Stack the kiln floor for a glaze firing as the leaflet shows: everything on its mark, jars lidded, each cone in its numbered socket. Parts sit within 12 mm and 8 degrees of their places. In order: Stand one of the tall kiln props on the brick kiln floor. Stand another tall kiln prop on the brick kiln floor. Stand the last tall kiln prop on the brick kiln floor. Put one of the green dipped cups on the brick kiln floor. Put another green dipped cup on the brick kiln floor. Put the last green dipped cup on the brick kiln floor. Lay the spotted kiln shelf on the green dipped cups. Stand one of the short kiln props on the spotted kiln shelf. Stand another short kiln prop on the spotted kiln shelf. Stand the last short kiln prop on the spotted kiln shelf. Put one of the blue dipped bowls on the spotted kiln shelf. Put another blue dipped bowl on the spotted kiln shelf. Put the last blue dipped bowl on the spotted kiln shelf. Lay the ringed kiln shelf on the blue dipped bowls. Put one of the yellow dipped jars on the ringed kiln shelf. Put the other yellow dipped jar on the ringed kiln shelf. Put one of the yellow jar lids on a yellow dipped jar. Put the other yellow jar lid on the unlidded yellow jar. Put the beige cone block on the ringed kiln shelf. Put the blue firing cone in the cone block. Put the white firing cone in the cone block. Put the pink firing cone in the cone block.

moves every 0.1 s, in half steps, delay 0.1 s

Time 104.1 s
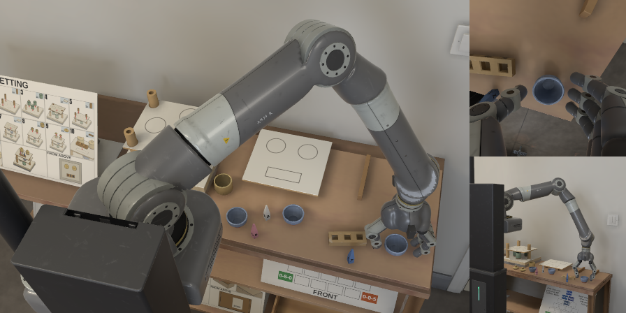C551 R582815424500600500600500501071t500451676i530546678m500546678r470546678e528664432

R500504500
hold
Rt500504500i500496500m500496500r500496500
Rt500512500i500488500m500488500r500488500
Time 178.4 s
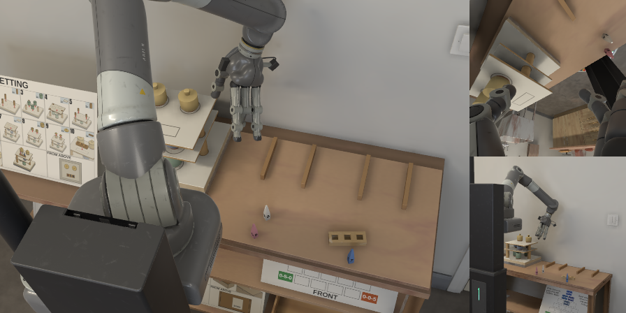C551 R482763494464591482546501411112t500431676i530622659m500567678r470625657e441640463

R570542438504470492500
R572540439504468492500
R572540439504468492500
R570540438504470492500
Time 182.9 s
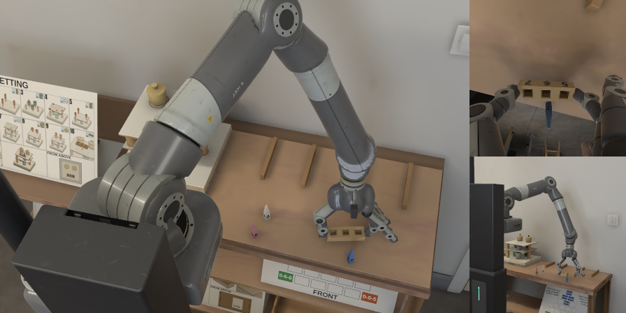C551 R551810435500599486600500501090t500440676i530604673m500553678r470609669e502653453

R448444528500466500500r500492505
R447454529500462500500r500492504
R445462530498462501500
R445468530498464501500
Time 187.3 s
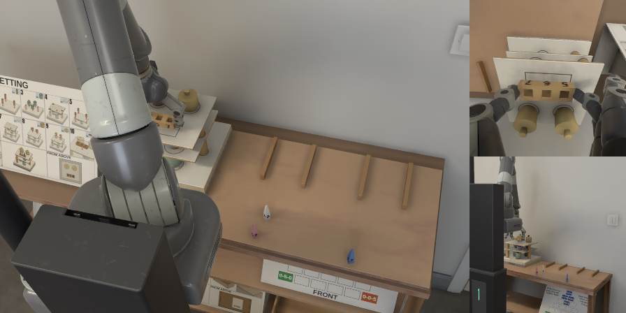C551 R431768500505599513405500530090t500440676i530605672m500553678r470594677e433615440

hold
R497512500
R494524499
R494526499
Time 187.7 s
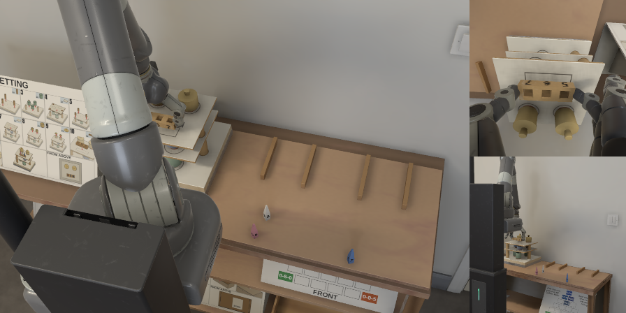C551 R431770500504599513405500530090t500440676i530605672m500553678r470594677e433617441

R497522500
R500516500
R502510499t500513500m500481498
R502504499t500504500i500501500m500494500
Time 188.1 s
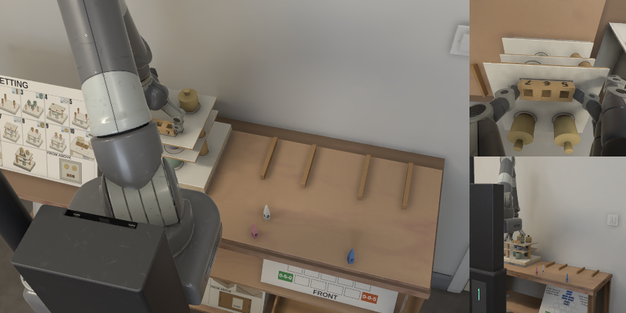C551 R431775500505599513405500531090t500440676i530605672m500553678r470594677e432619444

R500500500t500499500m500501500
R500500500t500498500m500502500
Rt500497500i500500501m500503500
Rt500496500i500498502m500504500
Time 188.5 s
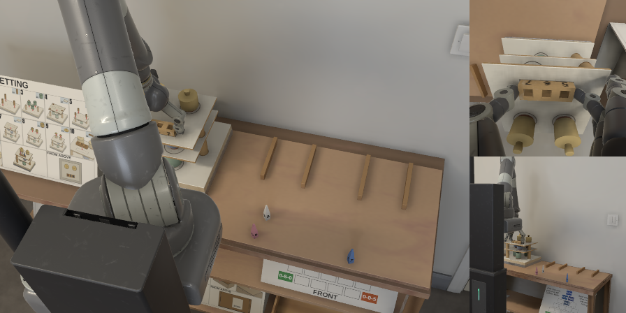C551 R431775500504599513405500531094t500438676i530605672m500555678r470594677e432619444

Rt500492500i500509494m500510500r500515492
Rt500493500i500514490m500511500r500520488
R500496500t500497500m500507500r500521487
R500482500i500507495m500502500r500516489
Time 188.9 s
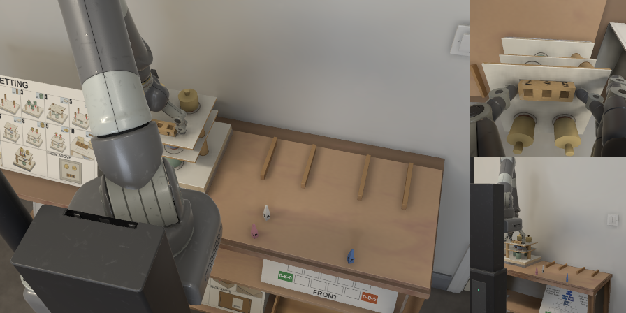C551 R431775500504599513405500531110t500432676i530614666m500565678r470609669e432619444

R502462499t500497500i500509492m500496500r500513490e496478472
R508444494500502500500t500505500m500489500e502466460
R517436486499504498500t500512500m500489500
R546448472497512500500m500489500
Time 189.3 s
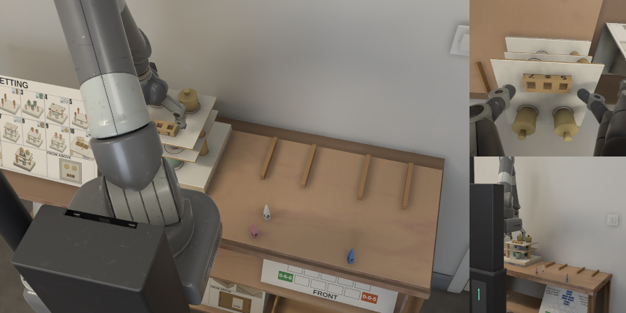C551 R432766499505599514405500531104t500432676i530623658m500559678r470623658e433612436

R570470453494518502500t500509500m500488500
R584496445494522502500t500506500m500488500
R585512444494524502500t500505500m500488500
R582522446494522502500t500507500m500488500
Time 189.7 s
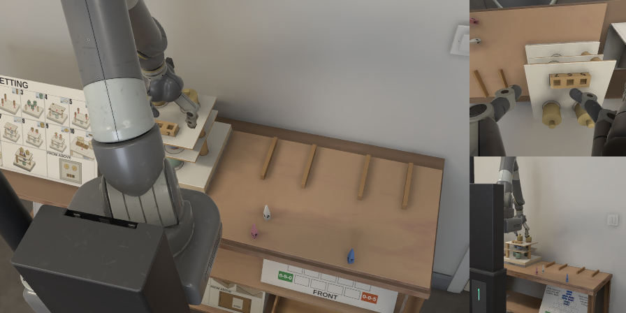C551 R447761489505599510410500544079t500443676i530625657m500546678r470623658e442607431

R582526446494522502500t500508500m500488500
R583528443495522504500t500511500m500488500
R584528442495522504500t500512500m500487500
R584528442495522504500t500512500m500494500
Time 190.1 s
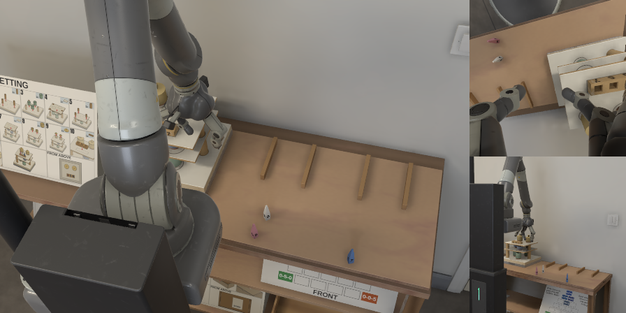C551 R466767476504600505419500559056t500452676i530625657m500532678r470623658e455608432

R582528446495520504500t500512500m500494500
R584530445495522504500t500513500
R583528443495522504500t500513500
R583528443497522502500t500504499i500499501m500494498r500501499
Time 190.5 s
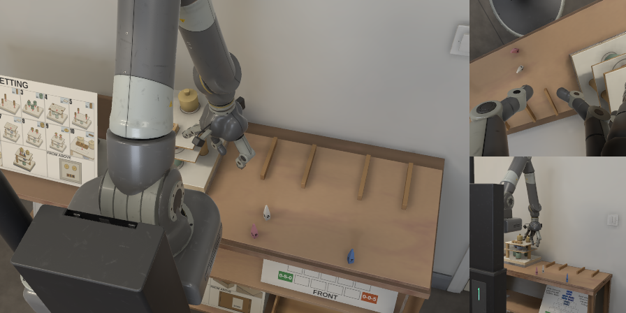C551 R484773464501600501430500572035t500466676i530625657m500525678r470623658e471611433

R584528445497522502500t500503500i500500501m500499500r500502498
R584528445495520504500t500504499m500496499r500501499
R584528445495520504500t500509498i500495504m500491497r500499501
R583528443498522504500t500502500i500499500m500500499r500502498e569526482
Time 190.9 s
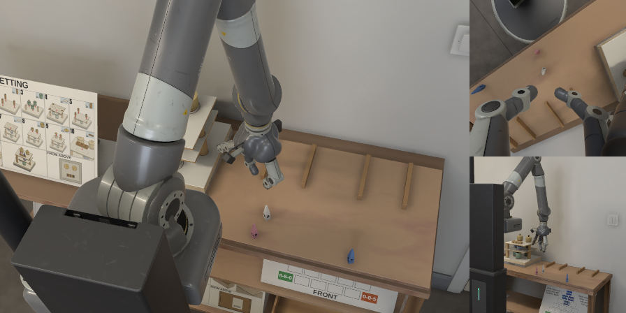C551 R503779452498600498443500582026t500472676i530624657m500521678r470622659e488616431

R583528443498522504500t500501500i500502498m500504501r500503497e568526477
R583526443498522504500i500503497m500507502
R583528443498522504500i500506495
R584528442498522504500i500503497r500504496
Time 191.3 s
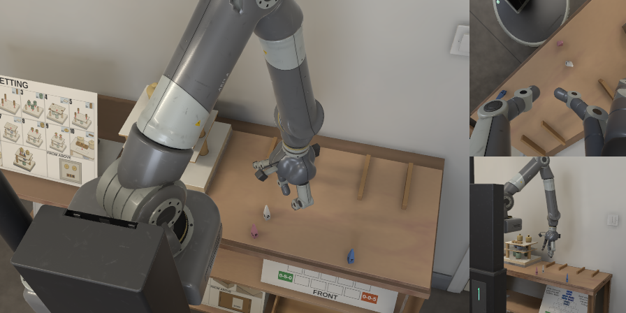C551 R521786440494600498458500591025t500474675i530619662m500523678r470622660e504623424

R583528443498522504500i500505496
R584528445498522504500i500504496
R579530446498520504500
R573528451498518504500
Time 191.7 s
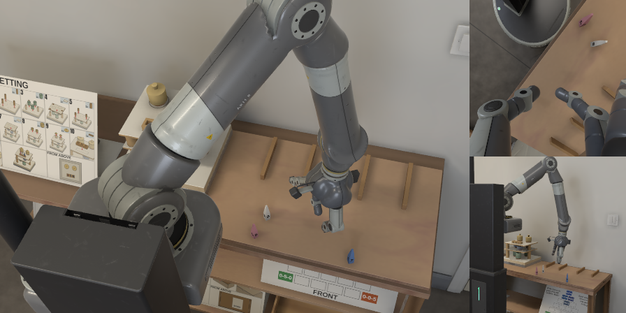C551 R540792427489599497473500596026t500474675i530621660m500524678r470622659e518631416

R564526458500516503500i500505496
R548526468498514501500
R532522475498510501500i500503497
R516512488
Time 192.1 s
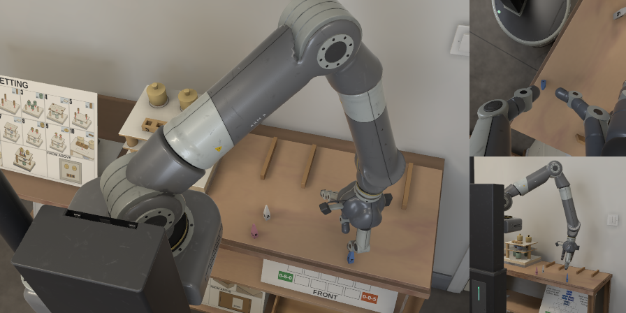C551 R553798419486599498485500599026t500474675i530625657m500524678r470622659e526639412

hold
hold
hold
R501516502500498500500
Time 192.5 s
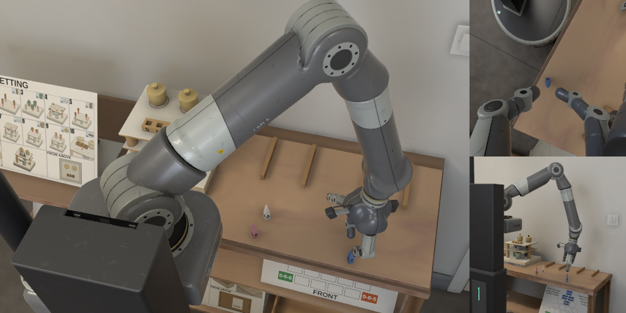C551 R554799418486599498486500599026t500474675i530625657m500524678r470622659e526639411

R501532502
R498542501500498500500
R498544501
R500542500
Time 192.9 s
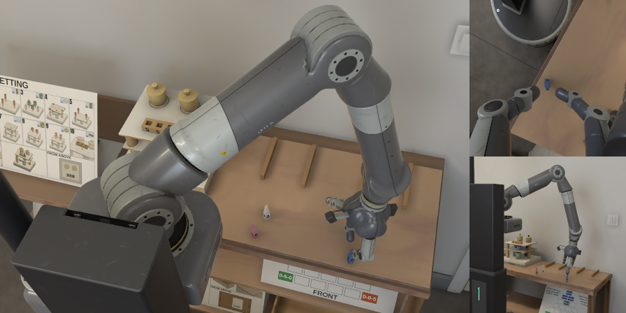C551 R554806418486599497484500599026t500474675i530625657m500524678r470622659e530646412

R500534500
R500526500
R500518500
R497510500
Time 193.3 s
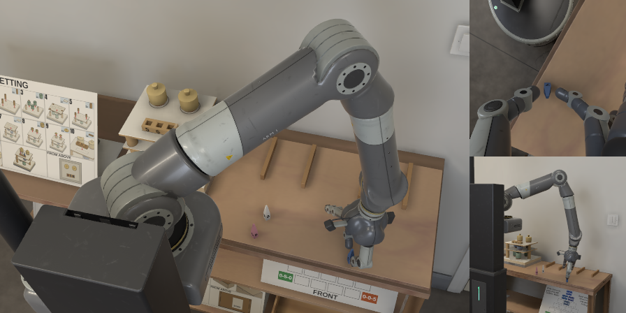C551 R554814418486599497484500599026t500474675i530625657m500524678r470622659e533652413

hold
hold
Rt500503500m500497500r500503497
Rt500504500m500496500
Rm500496500
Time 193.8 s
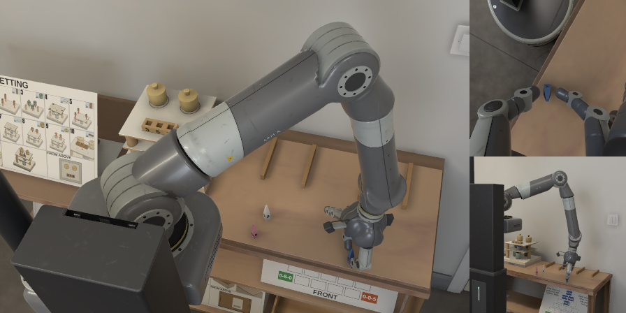C551 R554814418486599498484500599024t500475675i530625657m500523678r470622660e533652413

Rt500504500m500496500
Rt500504500m500496500
Rm500496500
Rt500504500m500496500
